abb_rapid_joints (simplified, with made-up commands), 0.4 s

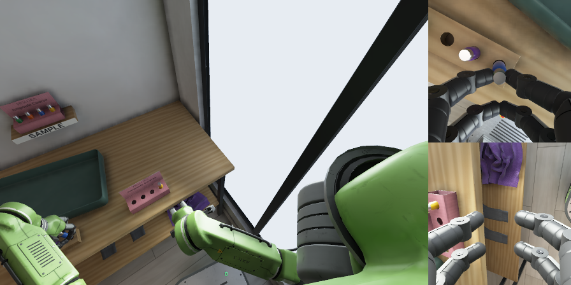R joints -51 -43 41 114 128 110 1, 326 -10 115, 44 9 -89, -88 -17 -45, 30, tips 19 -23 146, 18 23 147, -18 23 146, -18 -23 147. L joints 26 -25 63 67 139 117 -121, 444 386 90, 14 10 -98, 58 -81 0, 8, tips 18 11 146, 18 -12 146, -18 -5 144, -18 6 144. Torso joints 769. Base. Camera 101 -29 808, 56 -25 -79, -40 -92 0
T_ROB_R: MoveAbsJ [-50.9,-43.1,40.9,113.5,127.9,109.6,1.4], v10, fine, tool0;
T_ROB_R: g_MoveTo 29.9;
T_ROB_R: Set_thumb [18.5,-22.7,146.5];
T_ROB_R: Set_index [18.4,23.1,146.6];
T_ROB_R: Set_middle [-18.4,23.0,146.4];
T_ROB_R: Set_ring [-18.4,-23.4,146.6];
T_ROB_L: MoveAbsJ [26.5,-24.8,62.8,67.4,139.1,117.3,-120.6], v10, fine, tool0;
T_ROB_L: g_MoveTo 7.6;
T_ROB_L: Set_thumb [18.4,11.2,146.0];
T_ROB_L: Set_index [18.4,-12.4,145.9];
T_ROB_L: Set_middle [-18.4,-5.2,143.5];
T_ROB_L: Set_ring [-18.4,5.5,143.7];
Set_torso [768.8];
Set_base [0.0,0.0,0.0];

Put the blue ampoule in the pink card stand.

T_ROB_R: g_MoveTo 30.1;
T_ROB_R: Set_thumb [18.5,-23.1,146.6];
T_ROB_R: Set_index [18.4,22.9,146.5];
T_ROB_R: Set_middle [-18.4,22.9,146.2];
T_ROB_R: Set_ring [-18.4,-22.9,146.5];
T_ROB_L: MoveAbsJ [17.5,-28.8,68.7,70.7,132.4,126.0,-117.3], v200, fine, tool0;
T_ROB_L: g_MoveTo 0.0;
T_ROB_L: Set_thumb [18.4,-4.7,139.0];
T_ROB_L: Set_index [18.4,10.3,135.1];
T_ROB_L: Set_middle [-18.4,10.3,135.5];
T_ROB_L: Set_ring [-18.4,-10.1,135.6];
